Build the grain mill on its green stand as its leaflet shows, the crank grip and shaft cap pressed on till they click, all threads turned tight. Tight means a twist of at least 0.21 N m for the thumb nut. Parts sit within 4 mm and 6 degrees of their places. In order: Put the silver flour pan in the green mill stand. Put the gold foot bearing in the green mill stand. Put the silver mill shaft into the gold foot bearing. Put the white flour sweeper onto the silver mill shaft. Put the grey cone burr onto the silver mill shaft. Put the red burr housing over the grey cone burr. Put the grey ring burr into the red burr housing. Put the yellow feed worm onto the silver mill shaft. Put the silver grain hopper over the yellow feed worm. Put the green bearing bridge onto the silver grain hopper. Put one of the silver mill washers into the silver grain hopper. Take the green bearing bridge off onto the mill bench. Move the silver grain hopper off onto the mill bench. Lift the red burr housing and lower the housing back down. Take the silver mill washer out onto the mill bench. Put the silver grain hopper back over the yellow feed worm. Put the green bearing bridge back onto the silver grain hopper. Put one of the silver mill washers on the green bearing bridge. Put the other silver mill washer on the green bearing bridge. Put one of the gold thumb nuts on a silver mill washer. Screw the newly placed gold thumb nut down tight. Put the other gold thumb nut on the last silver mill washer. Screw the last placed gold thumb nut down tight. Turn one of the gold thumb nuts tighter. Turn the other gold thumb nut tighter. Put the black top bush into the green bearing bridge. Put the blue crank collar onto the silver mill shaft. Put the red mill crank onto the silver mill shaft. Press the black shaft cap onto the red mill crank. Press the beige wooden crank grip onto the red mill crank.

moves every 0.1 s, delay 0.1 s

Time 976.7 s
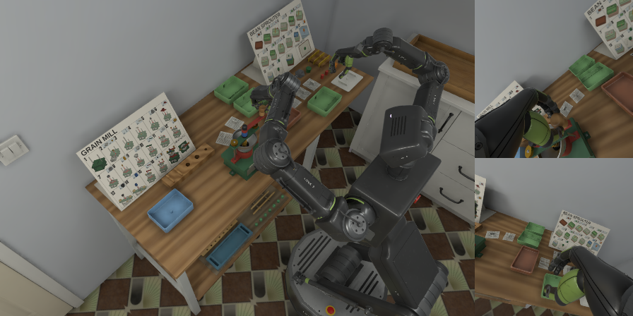C554 R597741532480596483439501579026t515526624i524567625m506567625r490540566l478539560e688734519 L521754496496600499574502433022t516473624i524436626m506437625r490457556l478458551e522710405

L500504498t503468488i497518494m499514494
L500506498t503467486i497519493m499515493
L499506498
L499506498t503467487i497520493
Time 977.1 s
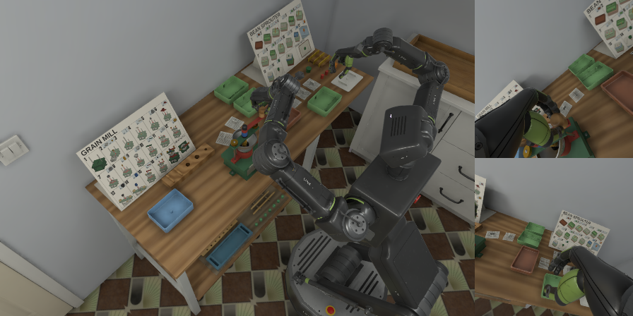C554 R597741532480596483439501579026t515526624i524567625m506567625r490540566l478539560e688734519 L521756496496600498574502433021t516472624i524436626m505437625r490457556l478458551e522711405

L500505498
L500507498
L499509498
L498511497499500499500
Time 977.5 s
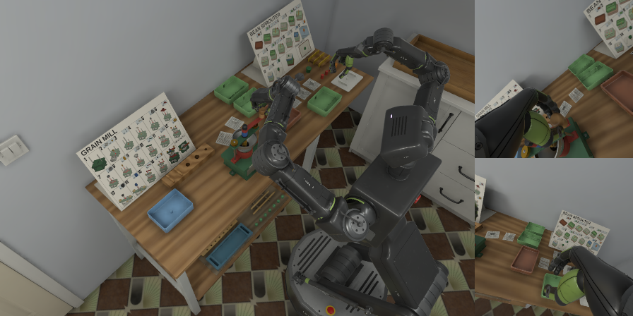C554 R597741531479596483439501579026t515526624i524567625m506567625r490540566l478539560e688734519 L521757496496600499574503433020t516472624i524436626m505438624r490457556l478458551e521711404

L498512497e499501501
L498512497
hold
hold
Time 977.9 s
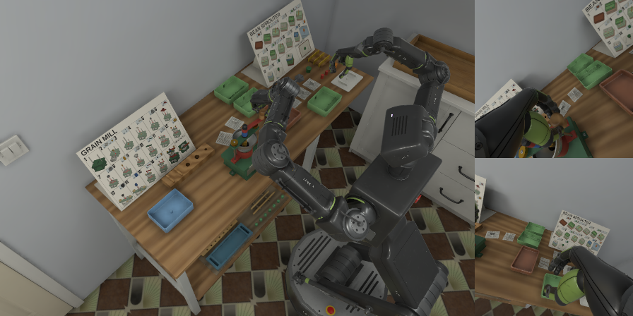C554 R597741532480596483439501579026t515526624i524567625m506567625r490540566l478539560e688734519 L521759496497600499574502433020t516472624i524436626m505438624r490457556l478458551e521711404

hold
hold
hold
L498500497
L498494497
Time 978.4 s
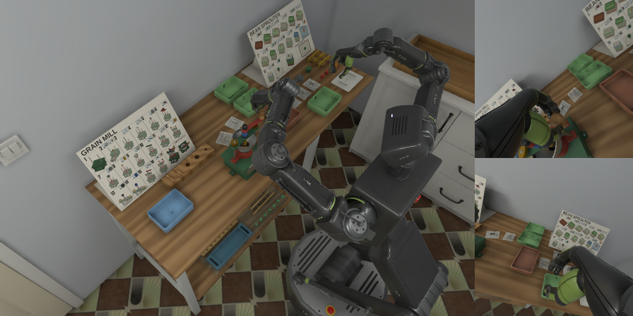C554 R597741532480596483439501579026t515526624i524567625m506567625r490540566l478539560e688734519 L521759496497600499574502433020t517472624i524436626m505438624r490457556l478458551e521712404

L497490498502498498500
L496489498504497497500
L497491498
L499495498501500499500
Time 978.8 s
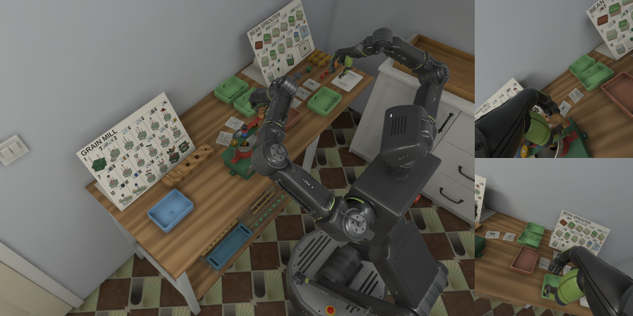C554 R597741532480596483439501579026t515526624i524567625m506567625r490540566l478539560e688734519 L520757496499600500575501434020t516472624i524436626m505438624r490457556l478458551e521711403

hold
hold
hold
hold
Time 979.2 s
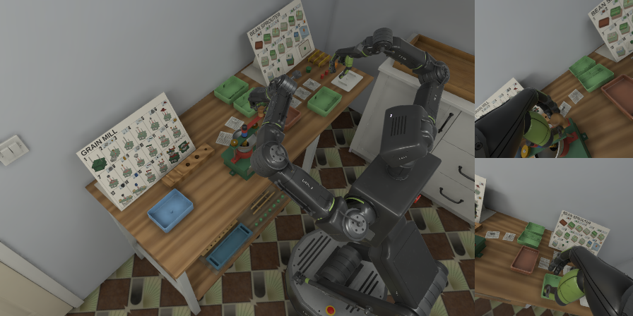C554 R597741532480596483439501579026t515526624i524567625m506567625r490540566l478539560e688734519 L519755496500600502576501435021t516472624i524436626m505438624r490457556l478458551e521711403

L500501499
L500502499
L500502499
hold
hold
